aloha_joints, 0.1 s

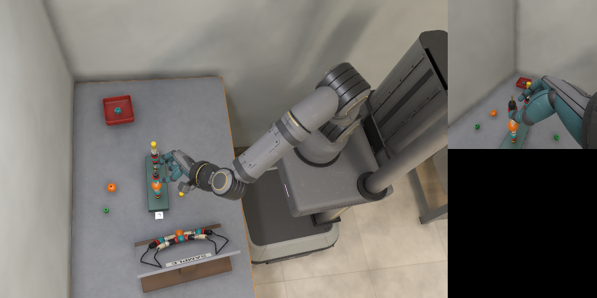R joints -29 16 -5 113 112 -54 -7, 530 45 968, 67 0 -74, 1 -100 0, 14, tips 14 21 104, 13 58 106, 6 36 55. Torso joints 510. Base. Camera 570 431 1959, -19 -38 -90, -97 22 11
[-0.503, 0.287, -0.093, 1.981, 1.963, -0.944, -0.123, 0.17, 0.014, 0.021, 0.104, 0.013, 0.058, 0.106, 0.006, 0.036, 0.055, 0.510, 0.000, 0.000, 0.000]

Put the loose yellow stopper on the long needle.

[-0.530, 0.201, -0.078, 2.107, 1.946, -0.963, -0.063, 0.18, 0.014, 0.019, 0.104, 0.013, 0.059, 0.106, 0.006, 0.036, 0.059, 0.510, 0.000, 0.000, 0.000]
